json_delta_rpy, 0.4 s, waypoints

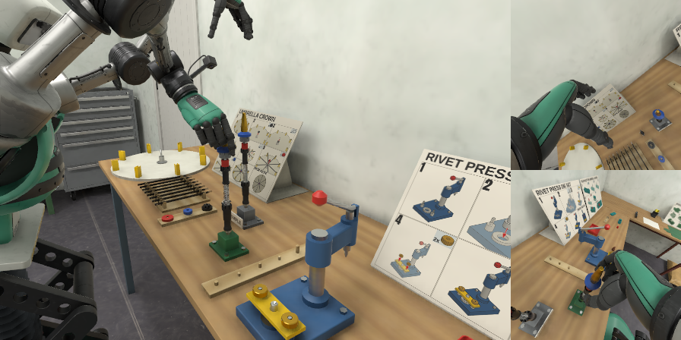R 474 -80 274, 33 5 -94, 17 -99 0, 35, tips 15 12 124, 15 81 126, 6 43 74, -10 39 65, -21 38 58. L 599 157 534, 0 0 -100, -100 0 0, 96, tips 15 12 123, 21 -106 124, 4 -106 125, -13 -107 122, -28 -104 102. Base. Camera 211 -779 468, 42 85 -32, 90 -45 -1

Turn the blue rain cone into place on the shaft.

{"right": {"position": {"x": -0.2, "y": -0.4, "z": 48.9}, "rotation": {"roll": 0.0, "pitch": 0.0, "yaw": 11.8}, "thumb": {"thumb_x": 0.7, "thumb_y": -0.4, "thumb_z": 0.0}, "index": {"index_x": 0.0, "index_y": -0.1, "index_z": 0.0}, "middle": {"middle_x": 0.0, "middle_y": 0.1, "middle_z": -0.4}, "ring": {"ring_x": 0.0, "ring_y": 1.0, "ring_z": 0.9}, "little": {"little_x": 0.1, "little_y": 0.5, "little_z": 0.5}}, "left": {"position": {"x": 0.0, "y": -0.1, "z": 0.1}}}
